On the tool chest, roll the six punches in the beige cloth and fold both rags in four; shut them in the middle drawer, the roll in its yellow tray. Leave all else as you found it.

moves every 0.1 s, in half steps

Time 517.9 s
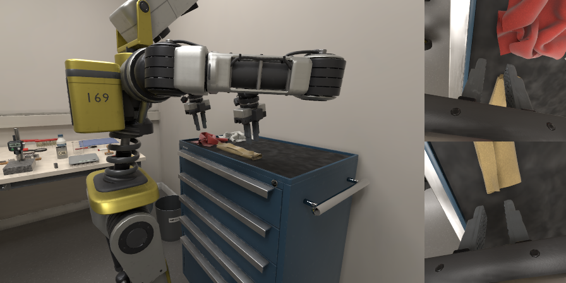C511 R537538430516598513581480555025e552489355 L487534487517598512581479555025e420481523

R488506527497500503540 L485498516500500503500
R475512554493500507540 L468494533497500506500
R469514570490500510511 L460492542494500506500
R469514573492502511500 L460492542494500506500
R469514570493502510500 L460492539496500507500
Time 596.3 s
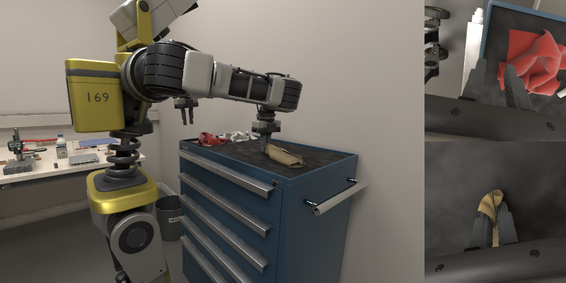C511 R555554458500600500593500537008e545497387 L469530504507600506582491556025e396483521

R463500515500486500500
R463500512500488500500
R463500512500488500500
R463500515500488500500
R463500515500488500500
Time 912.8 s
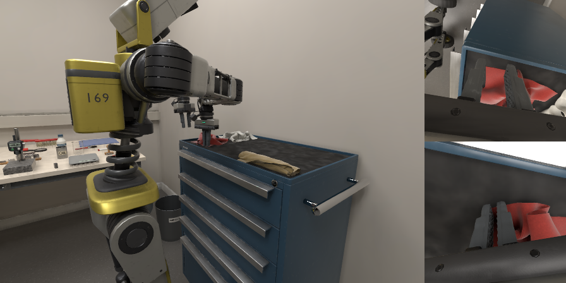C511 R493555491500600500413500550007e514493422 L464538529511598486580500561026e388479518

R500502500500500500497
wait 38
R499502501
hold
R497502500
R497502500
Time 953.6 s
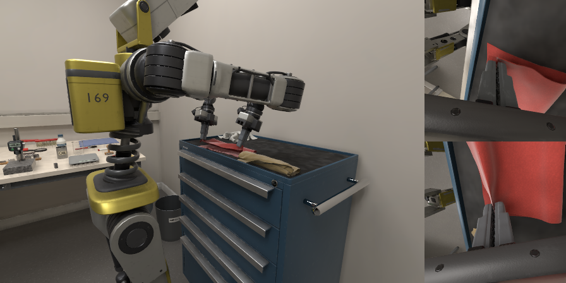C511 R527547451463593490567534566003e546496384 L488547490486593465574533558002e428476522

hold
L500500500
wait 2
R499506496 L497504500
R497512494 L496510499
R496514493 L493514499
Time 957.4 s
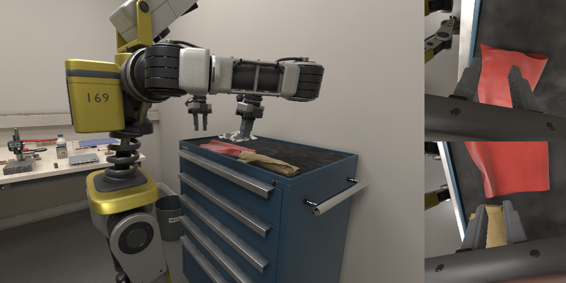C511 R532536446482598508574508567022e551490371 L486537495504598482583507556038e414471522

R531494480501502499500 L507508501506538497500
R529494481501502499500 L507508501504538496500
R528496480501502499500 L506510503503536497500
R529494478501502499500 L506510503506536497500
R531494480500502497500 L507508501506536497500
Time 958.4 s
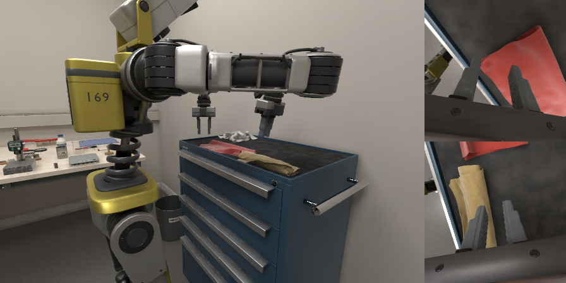C511 R548533435486598511577504564022e552487357 L490542496500599490599498489038e422473522

R529496481501502499500 L506510503503536497500
R531494480501502499500 L507506501506536497500
R529494478501502499500 L508508500506536497500
R529494478501502499500 L507508501504536496500
R529494481501502499500 L507508504504536496500
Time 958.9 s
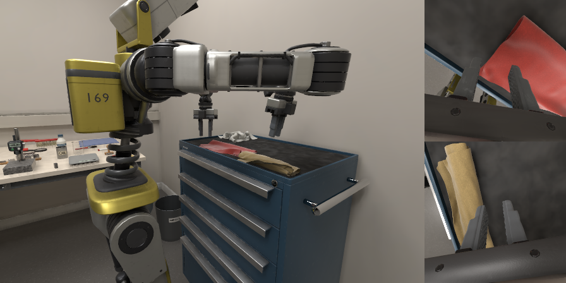C511 R556532429487598512578502563022e552487352 L491544496500600493590497456038e424473522

R529496481500502497500 L509508503504536496500
R531496480500502497500 L508508500504536496500
R531496480501502499500 L507508501506536497500
R528494480501502499500 L507508501506534497500
R517496488501502499500 L504504501501522499500
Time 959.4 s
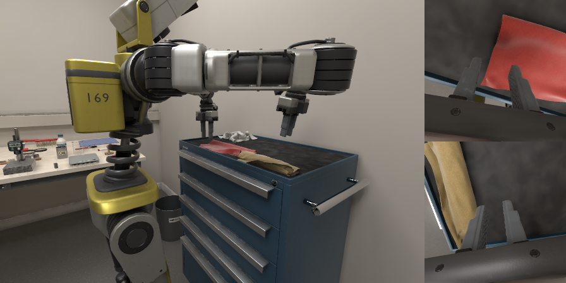C511 R564530424489598514579500561022e552486347 L493546497502600498570497429038e426474522

hold
R500500500 L499500501500500500500
hold
L501502499
L504514496e507498498
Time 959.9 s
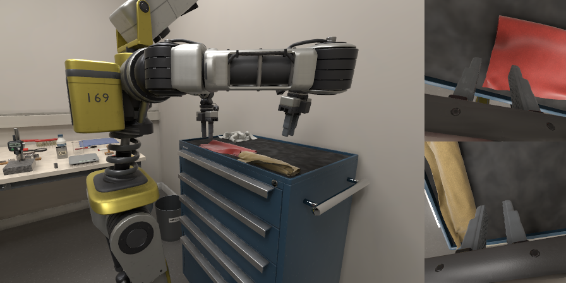C511 R565530423490598514580500561022e551486347 L494546497502600497567497426038e426475522

L504526493e513502498
L506530491
L506528491
L503522494
L500514497
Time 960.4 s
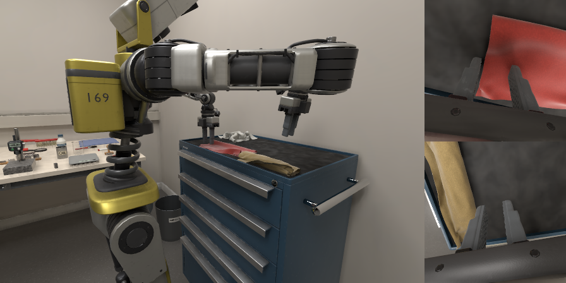C511 R565530423490598514580500561022e551486347 L495553495502600497567497426038e430476522

L500510500
L500508500
hold
hold
hold
L500500500500500500497
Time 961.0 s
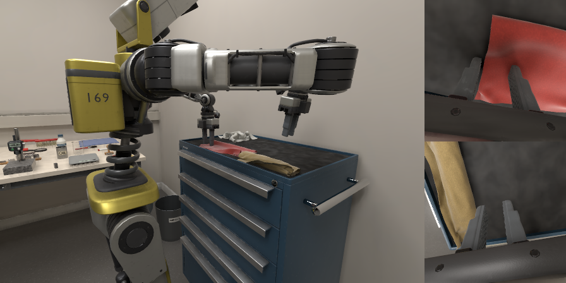C511 R565530423490598514579500561022e551486347 L495555495502600497567497426038e430477522

L501500499
L503500497
L503502497500500500497
hold
L501500499500500500497
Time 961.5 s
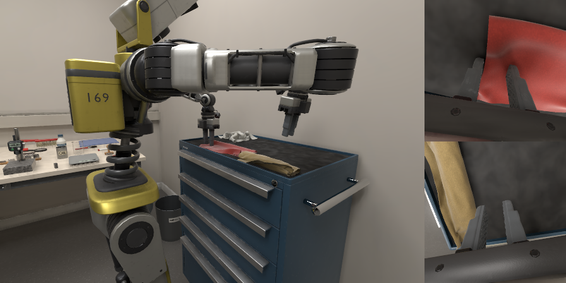C511 R565530423490598514579500561022e551486347 L495555494502600497567496426029e431477522

L503500497
L503502497500500500497
hold
L501500499500500500497
L503502497
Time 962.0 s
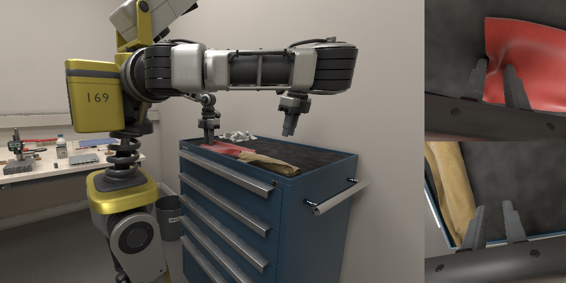C511 R565530423490598514579500561022e551486347 L496555493502600497567496426023e431477521

L503502497500500500497
hold
L501502499500500500497
L503502497
L503502497500500500497
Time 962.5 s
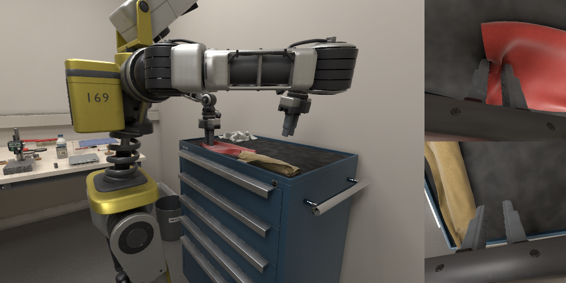C511 R565530423490598514579500561022e551486347 L496555493503600497567496426014e432477521

L503502497
L501502499500500500497
L501502499
L500502500500500500497
hold
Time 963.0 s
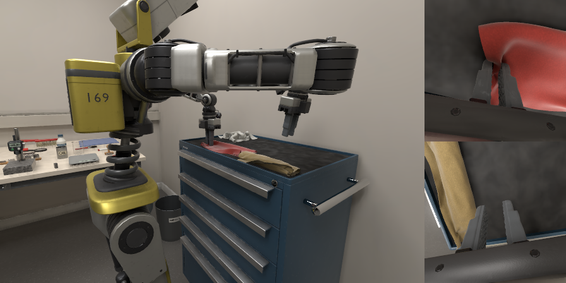C511 R565530423490598514579500561022e551486347 L497555492503600497567496426010e433477521

hold
L500502500500500500497
hold
L500502500500500500497
hold
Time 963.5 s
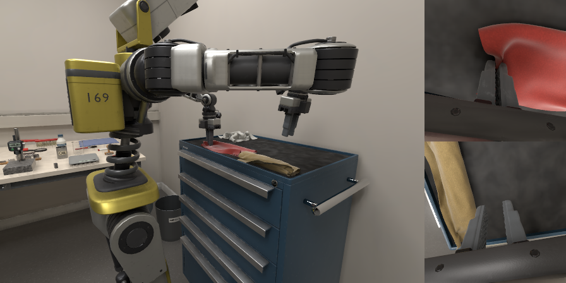C511 R565530423490598514579500561022e551486347 L497555492503600497567496426003e432477521

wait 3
L500500500500500500504
L500496500
L500494500
L501492499
L503482497
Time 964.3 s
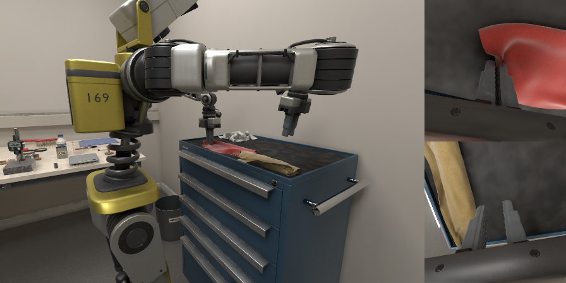C511 R565530423490598514579500561022e551486347 L497553492503600497567496426003e432477521

L506470497
L506466497
L504470496
L503482497
L501492499
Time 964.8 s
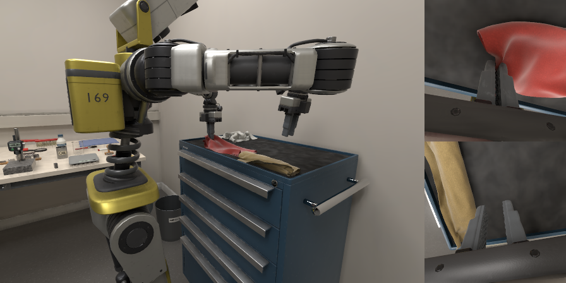C511 R565530423490598514579500561022e551486347 L498546491503600497567496426003e432474521

hold
hold
hold
L508482491503500503500
L517462483506500506500
L519452477507500507500e536468482
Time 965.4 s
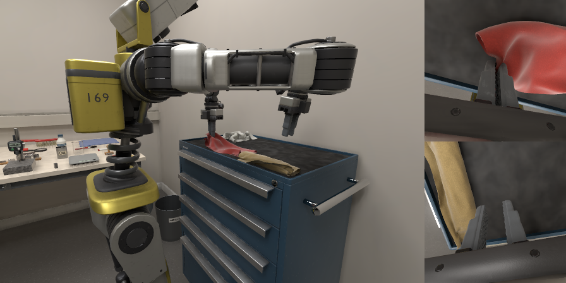C511 R565530423490598514579500561022e551486347 L500542490501600499567499426003e435472520

L518456478507500507500e536466480
L518466478507500507500
L521474478507500507500
L521478478507500507500
L521480478506500506500
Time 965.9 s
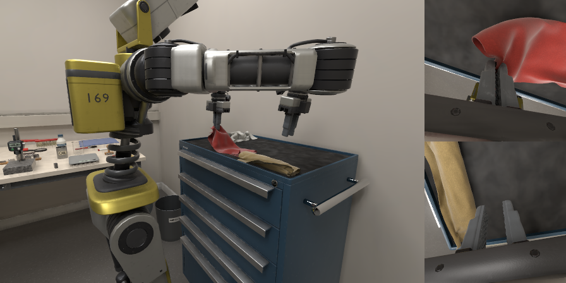C511 R565530423490598514579500561022e551486347 L505533484494600506567508426003e446465514

L521480478506500506500
L521482476507500507500
L526488470510500507500
L533494465510500507500
L536498463510500510500
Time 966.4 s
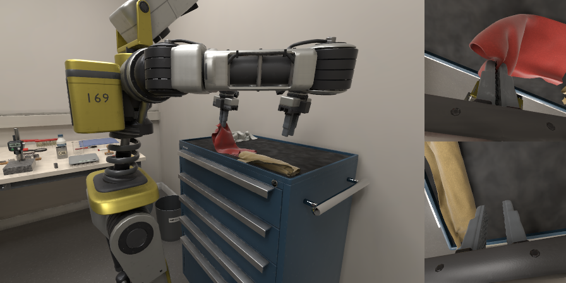C511 R565530423490598514579500561022e551486347 L512529476488598514566518427003e458462505

L533500463510500510500
L529506467509500508500
L526514473509500506500
L524518476507500504500
L524516476506500506500
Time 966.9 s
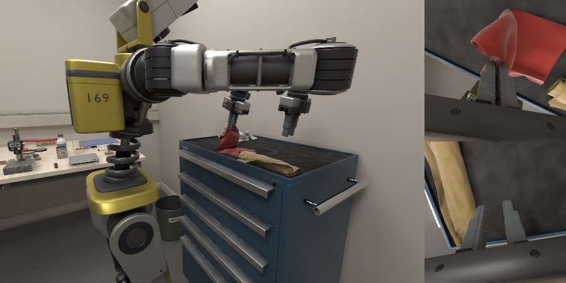C511 R565530423490598514579500561022e551486347 L520532468481596521565529429003e471464494

L524516476506500506500
L522518474507500507500e533508454
L522524474509500506500e536516451
L524528473509500506500e534522450
L524530476509500508500
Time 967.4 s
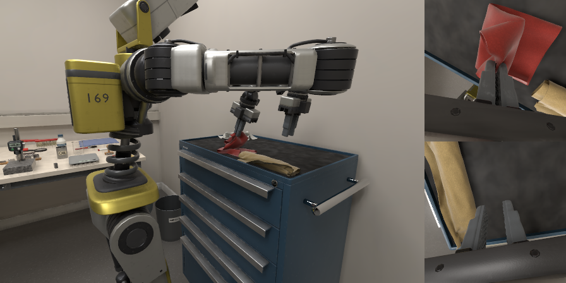C511 R565530423490598514579500561022e551487347 L526538460475593528563537432003e480468481

L522528477507500507500
L512518484504500504500
L504506496
hold
hold
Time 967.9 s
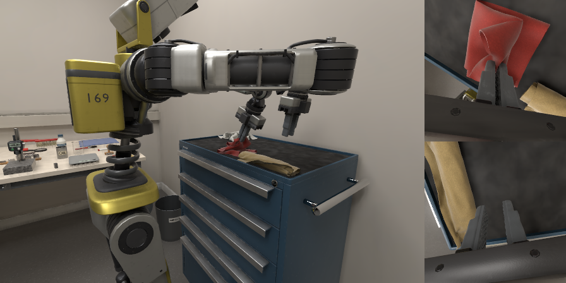C511 R565530423490598514579500561022e551486347 L529541457471591531561542433003e484473474

hold
L504504496503500503500
L507508493507500507500
L507508493
L504504496506502503500
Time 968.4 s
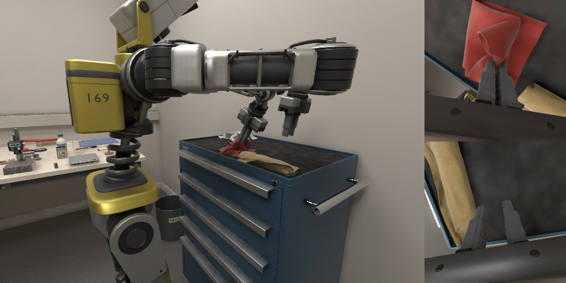C511 R565530423490598514580500561022e551487347 L530543456469589534560546435003e486475470

L501502499
hold
hold
R529494473
R557488447
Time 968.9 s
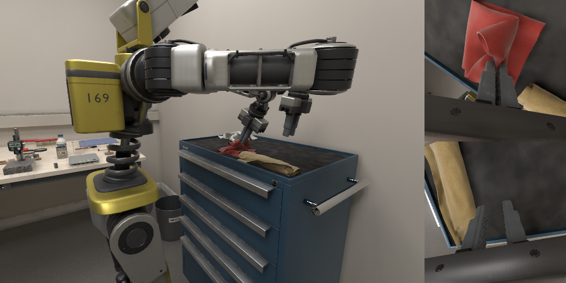C511 R567530421490598514579500561022e551486346 L530543456469588535559547435003e486475469

R570484437 L501504499500498503500
R568484435 L503510497
R568484435 L503518497503500503500
R563486441 L506520494503500503500
R540492464 L504518493
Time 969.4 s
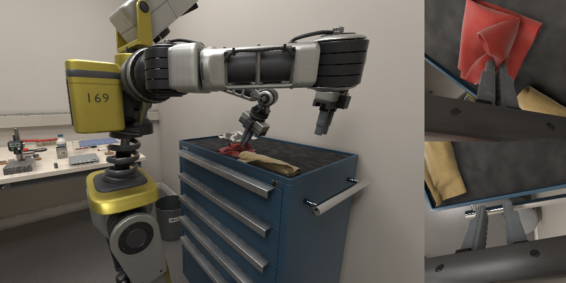C511 R586525404489598514579500561022e550485339 L531546455466587536559549436003e487479466

R514498488 L504516496
L503514497
R499500501 L503512497
L503508497
hold
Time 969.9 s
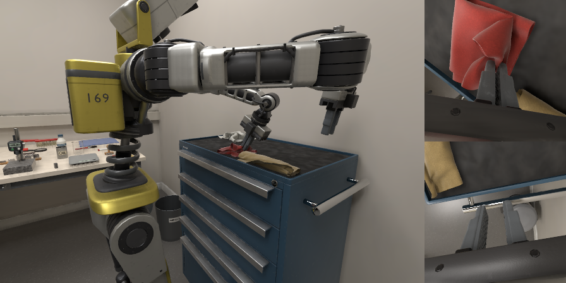C511 R587525403489598514579500561022e550485339 L532549454466587536559550436003e488481464

hold
hold
L503500497500500500517
L504500496
L507500493
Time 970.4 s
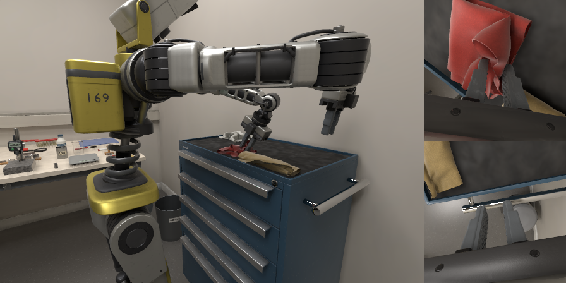C511 R587525403490598514579500561022e550485339 L533550453466587536559549436020e488482463

L508500491499500499500
L510500490497500497500
L510500490496500496500
L511498488496500496500
L514496488496500496500
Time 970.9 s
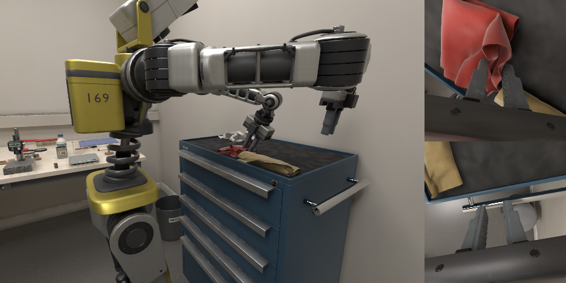C511 R587525403490598514579500561022e550485339 L536549451469589533560546435020e489483461

L515496487494500494500
L514492488494500494500
L511476491490500490500
L506458494486500486500
L503450497483500483500
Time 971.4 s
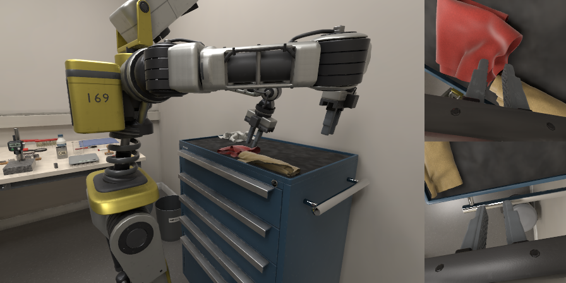C511 R587525403490598514579500561022e550485339 L538543448477594525564534431020e488478464

L504452496484500485500
L503470497
L501490499497500497500
hold
hold
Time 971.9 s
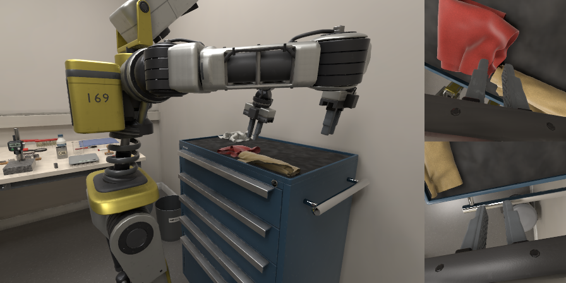C511 R587525403490598514579500561022e550485339 L539537448483597519565526429020e485473470

R500500500500500500512 L498496531498486493480
R500500500 L495492562497472486500
L494488581497466483500
R499500504 L494490578498466482500
R490502519 L496488576498466482500
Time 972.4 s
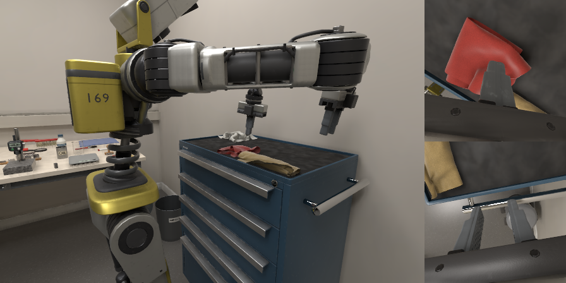C511 R587525403490598514580500561034e550485339 L538535465492599514584514448000e478469485

R482506536501500499500 L496488576500466483500
R478506546503500497500 L494490578500466483500e458482549
R477506544504500499500 L496492576497468483500
R477506544504502499500 L493502574497468486500
R478508546 L491516572497468489500
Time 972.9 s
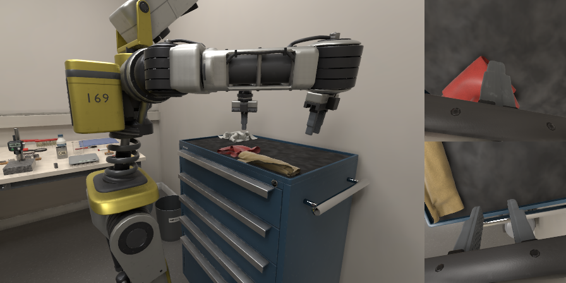C511 R581527415491598517580497560034e551486343 L536534485503599511597500477000e467466498

R480506547503500497500 L491524572498468490500
R478506546504500499500 L491524572497468492500
R477506544504500499500 L491522572497468492500
R477506544e503498523 L491522572497468489500
R478508546503500497500e503496525 L491524572497468489500
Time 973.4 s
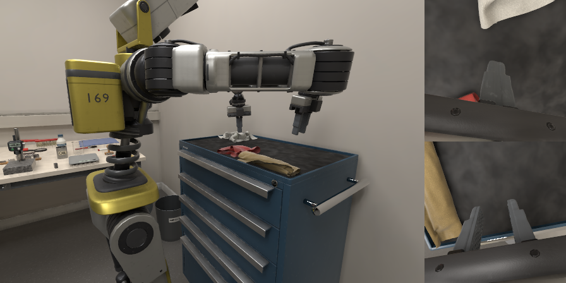C511 R575529428493598519580494560034e552487350 L534540505509599510599490507000e460470507

R480506544504502499500 L491524572497470492500
R478506543504502499500 L493522574497470492500
R480506541 L493522568498470490500
R488504527 L495514543498480493500
L497504514500494497500
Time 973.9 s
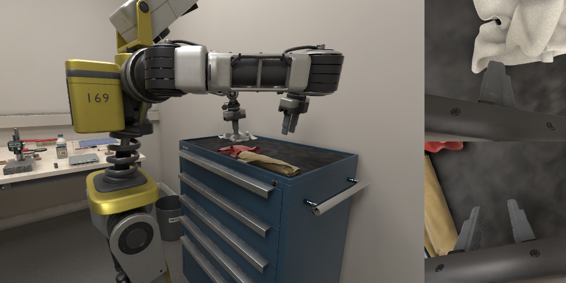C511 R570530437494598521580492559034e552487357 L532545521514599510594484530000e455475512

hold
hold
hold
R499500501
L500504500500496503532
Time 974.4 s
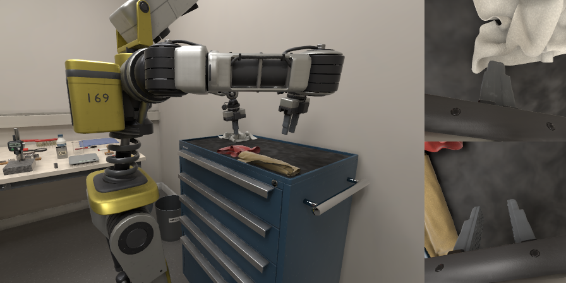C511 R571530437494597522580492559034e552487357 L532545520514599511594484530000e454475512

L501510501499490507500
L501516504497484511500
L500516506497482511500
L500516506497482511500
L500516506497482511500
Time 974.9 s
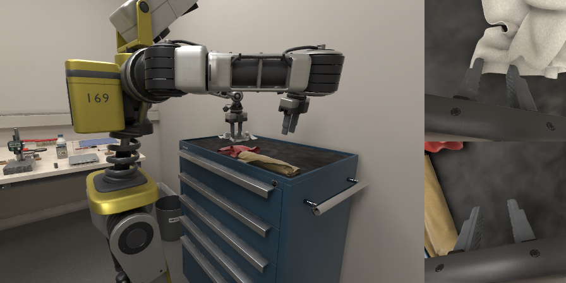C511 R570530437494597521580492559034e552487357 L532549522502600509589494544032e460478508

L500516506499482513500
L500516506499482513500
L500514503499486507500
L501512501500494503500
L500508500
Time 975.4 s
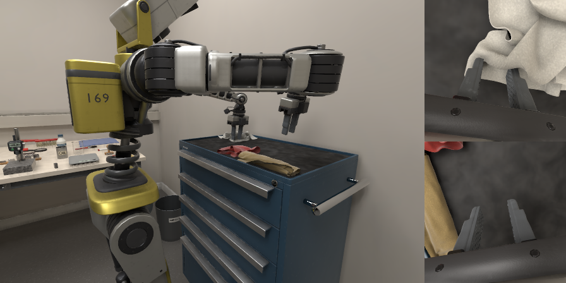C511 R570530437494597521580492559034e552487357 L532553522494599508584501554032e467483503

L500508500
L500510500
L500510500
L500508500
hold
hold
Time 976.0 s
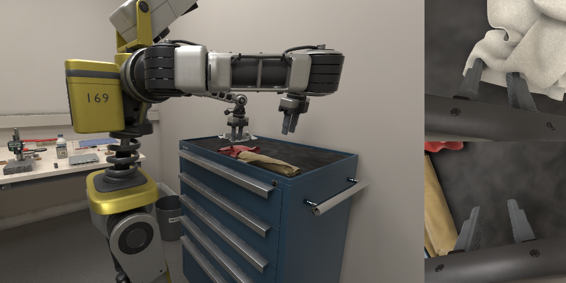C511 R570530437494597522580492559034e552487357 L532555522494599508584501554032e467484503

L500504500500500500497
hold
L500504500500500500497
hold
L501504501500500500497
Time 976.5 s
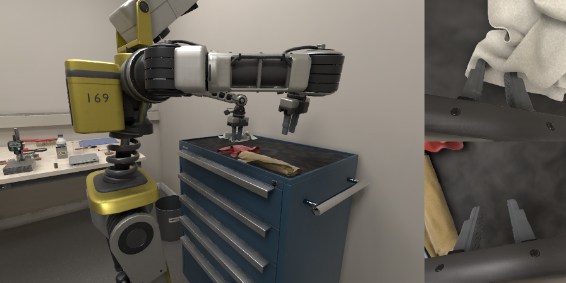C511 R570530437494597522580492559034e552487357 L532555522493599508584501554023e467484503

hold
L500504500500500500497
hold
L500504500500500500497
hold
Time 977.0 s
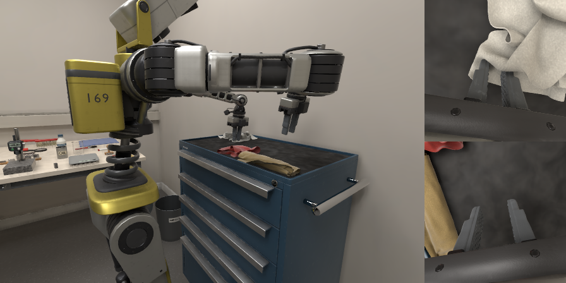C511 R570530437494597522580492559034e552487357 L532555522493599508584501554017e467484502

L500504500500500500497
hold
L501504501500500500497
hold
L500504500500500500497
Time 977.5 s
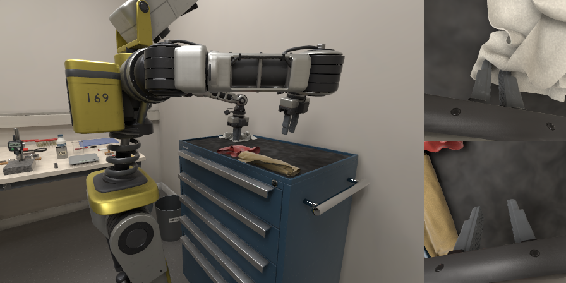C511 R570530437494597522580492559034e552487357 L532555522493599508584501554007e468484502

hold
L500504500500500500497
hold
hold
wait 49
L503504489
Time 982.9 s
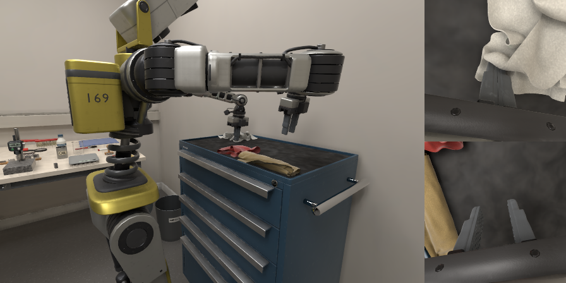C511 R570530437494597522580492559034e552487357 L532555522493599508584501554000e467484502

L505504477499500499500
L505504472
L504504470499500499500
L504504470
L505504472497500497500
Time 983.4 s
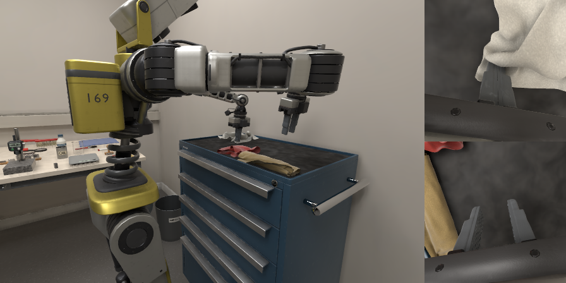C511 R570530437494597522580492559034e552487357 L533555515495600507584501554000e467483503

L505504472
L504504470
L498504468497502500500e497488500
L492504468
L488504466497500497500
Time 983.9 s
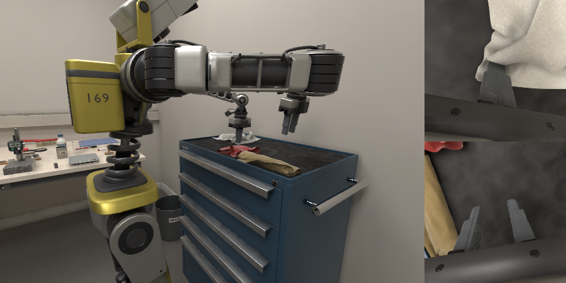C511 R570530437494597522580492559034e552487357 L533555507496600505584501554000e466480503

L487504468
L487504468
L488504466497500500500
L488504466
L488504469497500500500
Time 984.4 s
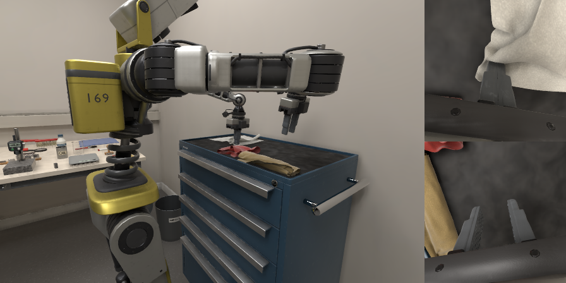C511 R570530437494597522580492559034e552487357 L530555498497600503584500554000e464478505

L491502480
hold
L499504499
hold
L500502500
L501494501
L504486504
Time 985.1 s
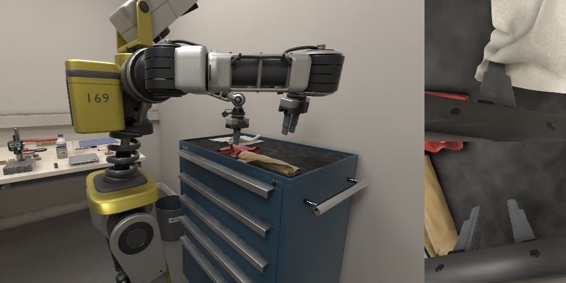C511 R570530437494597521580492559034e552487357 L530554497497600503584501554000e463477506

L506480506
L504480507
hold
L501496501
hold
hold
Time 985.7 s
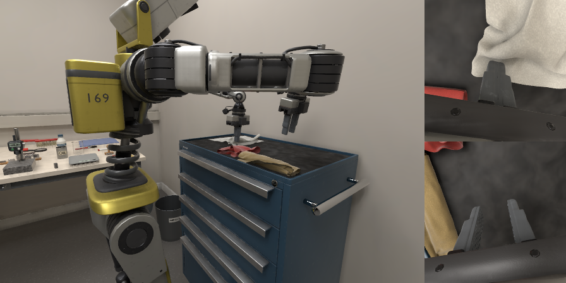C511 R570530437494597522580492559034e552487357 L530551498497600503584501554000e463476505

R477508533501500499466 L482492522499498496500
R452514567 L463486545496496493500
R438518582 L453484557494494492500
R442518580 L454484553496496493500
R445518577 L457482550496496493500
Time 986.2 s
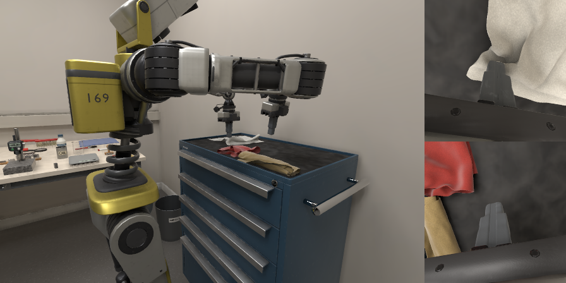C511 R558534455495597522580491559000e551488370 L520547510504600499582497557000e450474514

R445516577 L456486552496496493500
R442516580 L453498555496496493500e440500525
R443518579 L453510555496496493500e444502521
R453522569500500500500 L454514553496496493500
R461524560 L453516552494496494500
